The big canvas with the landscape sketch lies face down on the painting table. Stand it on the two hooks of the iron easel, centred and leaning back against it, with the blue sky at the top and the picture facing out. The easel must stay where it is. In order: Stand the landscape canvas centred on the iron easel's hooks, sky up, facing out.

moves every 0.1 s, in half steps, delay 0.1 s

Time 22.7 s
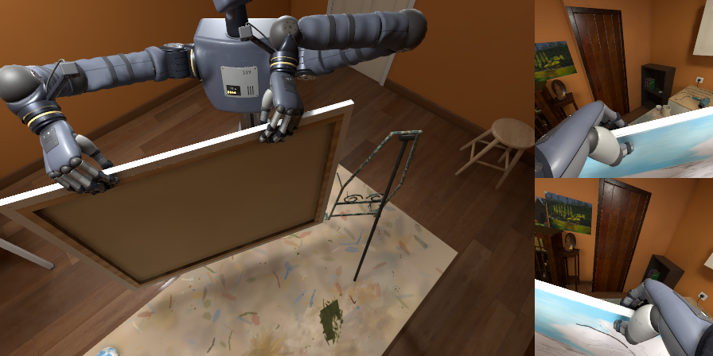C556 R417613335546589497528482406011t516531624i521557625m504558625r488558621l473559609e355618419 L494614365457583464456516588010t514469624i521444626m504443625r488442622l472442610e582591424

R526462587506500497500 L526464596e522488546
R547470586507502499500 L547470589500496500500e537504553
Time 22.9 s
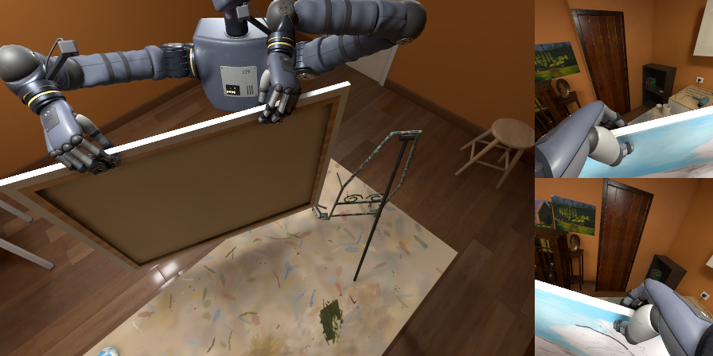C556 R419609344547588498529483406011t516531624i521557625m504558625r488558621l473559609e352617422 L495610375458583464455515588010t515469624i521444626m503443625r488443622l472442610e584590429

R566478581506504497500 L568480576
R576486574506506497500 L583486564499498499500
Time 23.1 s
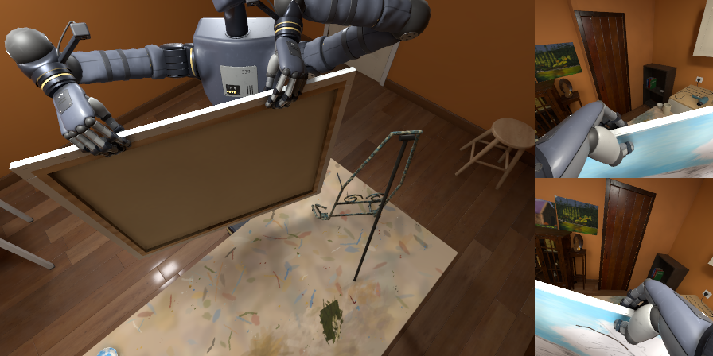C556 R425607353547588500529484405011t515531624i521557625m504558625r488558621l473559609e351615424 L502608383458583464456516588010t515469624i521444626m503443625r488443622l472442610e589592435

R581492569507506496500e507476504 L590492552499500499500
R584494563507508496500l500493498e513470498 L594498542499502499500
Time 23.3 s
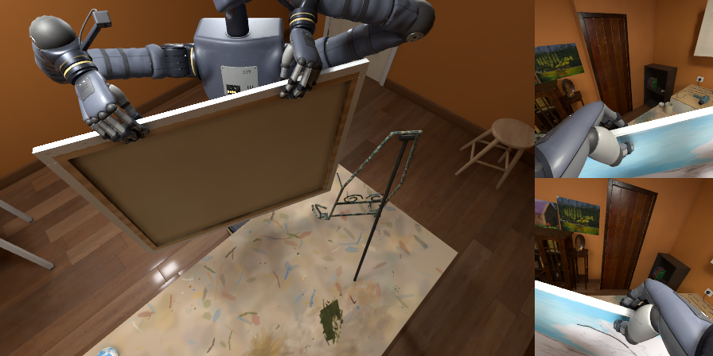C556 R434606360547588500528486405011t515531624i521557625m504558625r488558621l473559609e352613425 L511607388458583464457517589010t514469624i521444626m503443625r488443622l472442610e596599441

R587498557507510496500e521466493 L598502535499504499500
R591500553507512496500e530462487 L601502529497504500500
